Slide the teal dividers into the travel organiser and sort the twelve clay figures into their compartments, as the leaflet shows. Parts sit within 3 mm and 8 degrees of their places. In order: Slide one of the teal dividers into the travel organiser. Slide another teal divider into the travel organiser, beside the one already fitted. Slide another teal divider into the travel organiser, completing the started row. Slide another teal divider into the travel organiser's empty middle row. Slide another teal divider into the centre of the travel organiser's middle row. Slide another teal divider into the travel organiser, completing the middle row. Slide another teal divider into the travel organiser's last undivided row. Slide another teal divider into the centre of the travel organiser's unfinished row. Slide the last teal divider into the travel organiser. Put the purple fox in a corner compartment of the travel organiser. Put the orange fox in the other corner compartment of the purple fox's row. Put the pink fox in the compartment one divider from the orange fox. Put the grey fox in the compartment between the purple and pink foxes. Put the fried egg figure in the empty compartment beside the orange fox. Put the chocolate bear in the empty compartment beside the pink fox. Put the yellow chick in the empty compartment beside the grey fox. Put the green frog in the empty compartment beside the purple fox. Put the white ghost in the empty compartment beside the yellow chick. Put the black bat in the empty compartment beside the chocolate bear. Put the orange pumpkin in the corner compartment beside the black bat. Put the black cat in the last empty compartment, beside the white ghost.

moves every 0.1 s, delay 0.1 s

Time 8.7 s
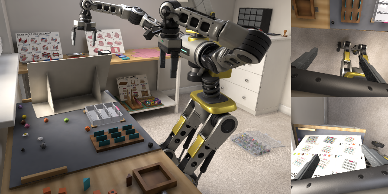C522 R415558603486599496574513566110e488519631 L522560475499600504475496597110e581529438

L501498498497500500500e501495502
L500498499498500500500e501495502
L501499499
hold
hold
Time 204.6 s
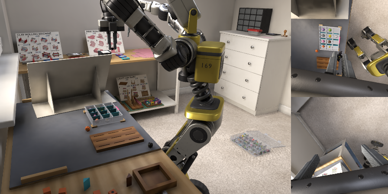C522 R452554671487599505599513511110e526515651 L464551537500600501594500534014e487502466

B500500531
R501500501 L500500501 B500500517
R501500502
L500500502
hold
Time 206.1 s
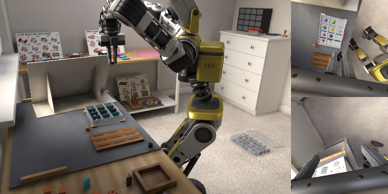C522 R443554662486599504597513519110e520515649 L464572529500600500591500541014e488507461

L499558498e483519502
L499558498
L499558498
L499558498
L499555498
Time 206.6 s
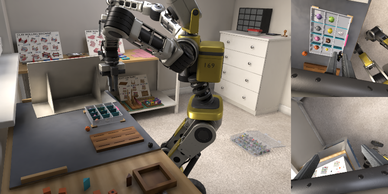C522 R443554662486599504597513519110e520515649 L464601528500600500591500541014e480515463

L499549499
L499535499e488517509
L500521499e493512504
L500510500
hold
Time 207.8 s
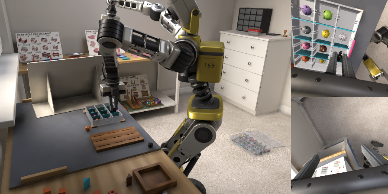C522 R443554662486599504597513519110e520515649 L463623527500600500591500541014e471525470

L501515500500500500500
L500512500
L500507500
L500503500
hold
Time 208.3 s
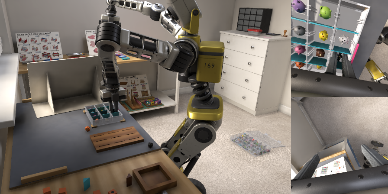C522 R443554662486599504597513519110e520515649 L463630527500600500591500542014e469528472

hold
hold
L500500500500500500510
L500500500500500500503
hold
hold
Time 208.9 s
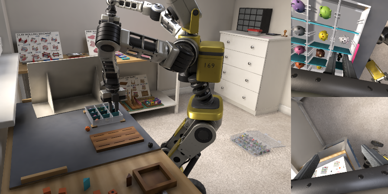C522 R443554662486599504597513519110e520515649 L463630527500600500591500542017e469528472

hold
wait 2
L500497500
L500495500
L500496500
hold
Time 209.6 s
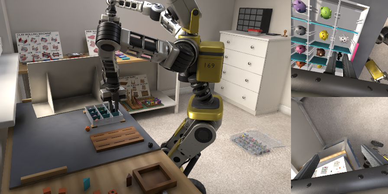C522 R443554662486599504597513519110e520515649 L464628527500600500591500542017e470527472

hold
L500500500500500500497
hold
hold
hold
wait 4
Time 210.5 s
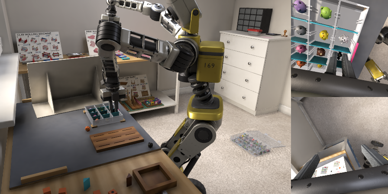C522 R443554662486599504597513519110e520515649 L464628527500600500591500542014e470527472

hold
L500492500
L499484500
L498480498500501500500
L495480493500504500500
L488486483500509500500
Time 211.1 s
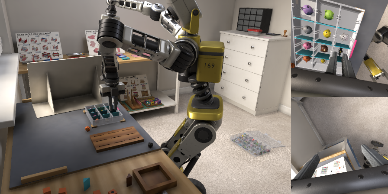C522 R443554662486599504597513519110e520515649 L462620525500600500592500539014e473523468

L481494472500513500516
L473499462500518500500
L468500456500522500500
L466501453499523500500e514506476
L468501455499522500500
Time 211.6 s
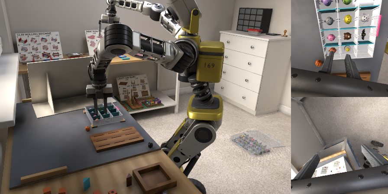C522 R443554662486599504597513519110e520515649 L449619507500600501600500510030e480527454

L474502464500518500500
L481506474500513500500
L489510485499508501500
L495512494499504501500e496501504
L498509498e496499505
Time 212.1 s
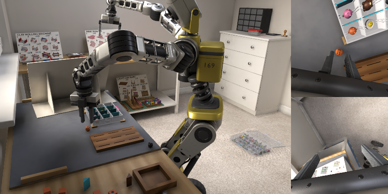C522 R443554662486599504597513519110e520515649 L439622492500600500599500484030e483531447

hold
hold
hold
L501503500
L501507499500501500500
L501509499
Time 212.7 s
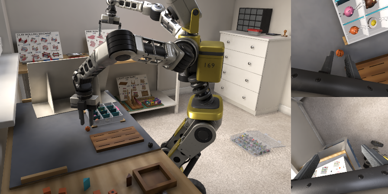C522 R443554662486599504597513519110e520515649 L439625491500600500598500483030e482531449

L501509500e496498506
L500506500e497496506
L499501500500500500487e498497504
L500500500e499498502
Le500498501
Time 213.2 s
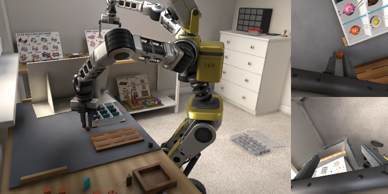C522 R443554662486599504597513519110e520515649 L439628491500600500598500482018e481530451

hold
L500499500
L500493500
L500486500
L501479501500501500500
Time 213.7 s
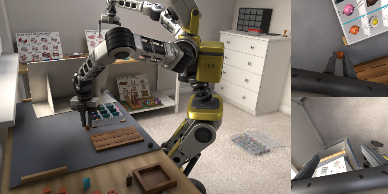C522 R443554662486599504597513519110e520515649 L439624491500600500598500483018e482528450

L503475503500503500500
L509481508500508500500
L517489515500515500500
L527495524500525500500
L536498531500533500500
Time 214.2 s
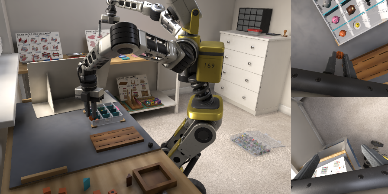C522 R443554662486599504597513519110e520515649 L445616496499600500594501465018e485525448

L541499535500537499500
L541499536500538499500
L536500532500534500500
L529502525500527500500
L518506516501516499500
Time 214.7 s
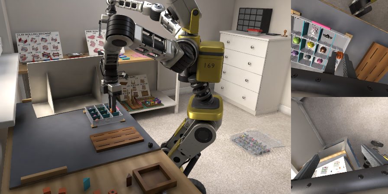C522 R443554662486599504597513519110e520515649 L467616516499600499548500412018e480520458

L509508508501507499500
L503506503
L501502500500501500500
hold
hold
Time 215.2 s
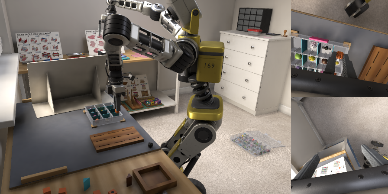C522 R443554662486599504597513519110e520515649 L469618518500600500541500409018e478520460

L499503499500499500500
L499508499
L499513499500499500500
L499516500
L500513500
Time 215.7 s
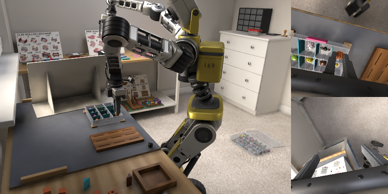C522 R443554662486599504597513519110e520515649 L469622517500600500542500409018e477522461

L500508500
L500504500
L500502500
L500501500
hold
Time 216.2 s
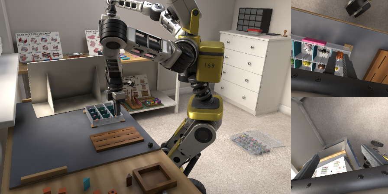C522 R443554662486599504597513519110e520515649 L469626518500600500542500409018e475524463

hold
L500500500500500500503
hold
hold
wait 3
L500500500500500500497
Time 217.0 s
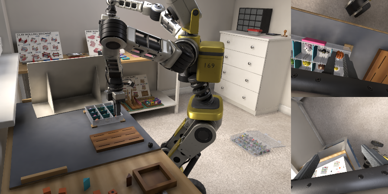C522 R443554662486599504597513519110e520515649 L469626518500600500542500409020e475524463

hold
hold
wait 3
L500492500
L500484499500498501500
L499482492500490501500
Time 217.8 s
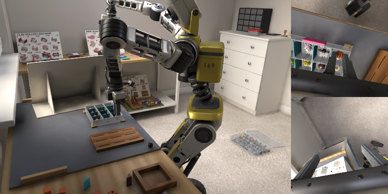C522 R443554662486599504597513519110e520515649 L469625518500600500542500409017e476523463

L497483484499481501500
L494487474498470502500
L493490467497460503511
L493492464497457502500
L493492464497457502500
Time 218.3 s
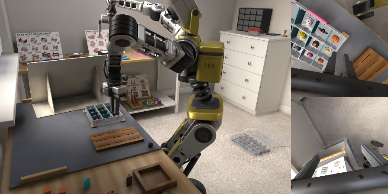C522 R443554662486599504597513519110e520515649 L466616505497600496583500444028e488520449

L494492463496456501500
L495492463495456500500e519506480
L497493465495457500500e518508482
L501495466495457499500e518507484
L507497469496456498500
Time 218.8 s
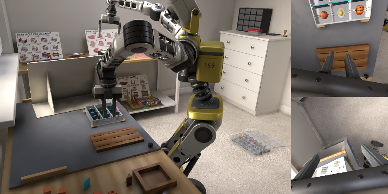C522 R443554662486599504597513519110e520515649 L464612485503599488597500525028e499524437

L512498471496456498500
L519501474496457498500
L525503477496457497500e523500489
L531505480497457496500e524484496
L535507482498457496500e525474502
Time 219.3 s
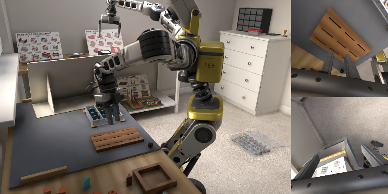C522 R443554662486599504597513519110e520515649 L473612471516598490553500585028e510527430

L538508483499456496500e525472506
L538508483500456495500e525472507
L537508484500457495500
L536509485501458496500
L533510487501462497500
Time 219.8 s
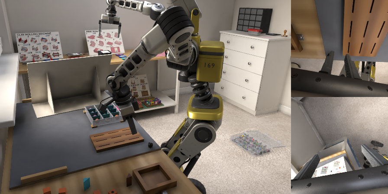C522 R443554662486599504597513519110e520515649 L495617462526596510464500593028e527510434

L528511490501468497500
L518513495501480498500
L510514499500492499500
L505509500500498499500
L501503501
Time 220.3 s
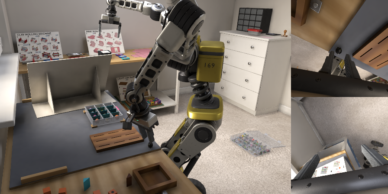C522 R443554662486599504597513519110e520515649 L506623459522595522429500571028e529510434

hold
L500500500
L500500500500501500500
L501502499500505501500
L502505500500509501500
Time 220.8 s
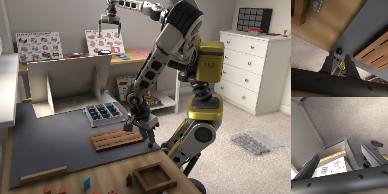C522 R443554662486599504597513519110e520515649 L506624458523595521432500573028e529510434

L502507501500507500500
L502508502
L501505501
L501502500500500500482
hold
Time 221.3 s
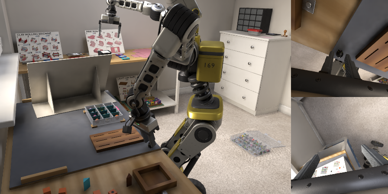C522 R443554662486599504597513519110e520515649 L507627459524595520437500577028e526512433

hold
hold
hold
Le507505497
Le515510492
Le518513490
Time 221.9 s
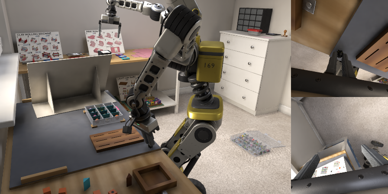C522 R443554662486599504597513519110e520515649 L507627459524595520437500577014e530514432

Le518514491
Le517515492
Le517516492
L500500500e515516493
Le515516494
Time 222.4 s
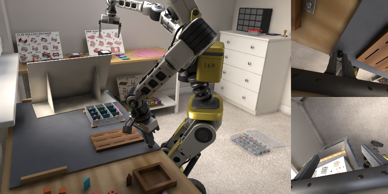C522 R443554662486599504597513519110e520515649 L507627459524595520437500577014e539523427

Le516517494
Le514518495
Le515518495
Le514519496
Le514519497
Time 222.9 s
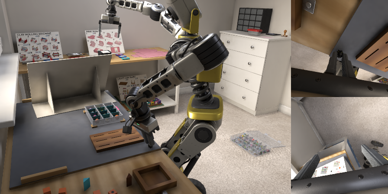C522 R443554662486599504597513519110e520515649 L507627459524595520437500577014e547533425

Le513520498
Le513520498
Le512522499
Le511522500
Le511524501
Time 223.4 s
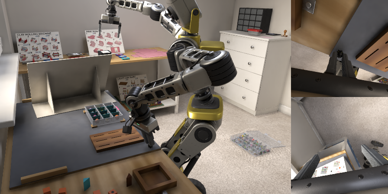C522 R443554662486599504597513519110e520515649 L507627459524595520437500577014e553542424

Le513524501
L500499500e510521501
L498492499e506513502
L496484497e503504501
L494478497500502500500e498500500
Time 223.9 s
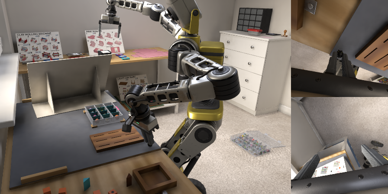C522 R443554662486599504597513519110e520515649 L506623458524595520437500577014e559553425

L492477500500506500500e492500498
L489484512500516500500e477501494
L487493523500527500500
L483498531500536500500
L481499537500542500500
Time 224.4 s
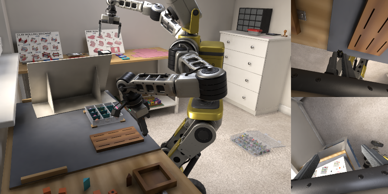C522 R443554662486599504597513519110e520515649 L499616467529595509471500596014e542553421

L480499539500544500500
L480499539501544500500
L479499539501544500500
L479499540500545500500e427498532
Re501498500 L478499540500545500500e433494540
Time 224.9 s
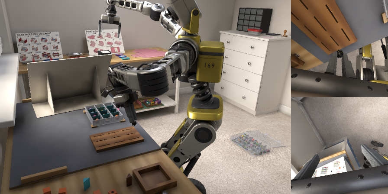C522 R443554662486599504597513519110e520515649 L488616488526595483555500584014e499552431

L477499540500544500500e442495544
L477499540501544500500e452496547
L477499541501544500500e460495547
L477500541501544501500e468496545
Re500501501 L477500542501545501500e474497544
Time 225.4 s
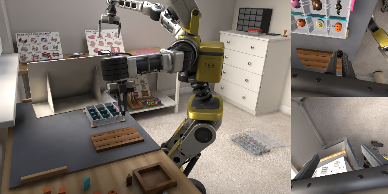C522 R443554662486599504597513519110e520515649 L476615508507595470598500522014e476550452

L476499542500545500500e479496542
L476499543500544500500e484495539
L477500544501544500500
L477499544501544500500
L478499542501542500500
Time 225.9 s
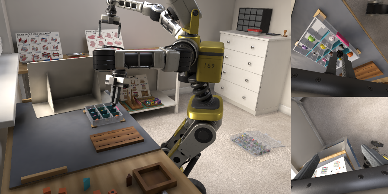C522 R443554662486599504597513519110e520515649 L461615535480595477575499434014e464548477

L481501538501538501500
L488506525501526501500
L494510512500513500500
L497507504500505500500
hold
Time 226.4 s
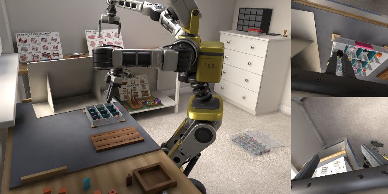C522 R443554662486599504597513519110e520515649 L455617547472595487542499409014e462549484

hold
hold
L500500500
L500502500
L500505500
L500511499
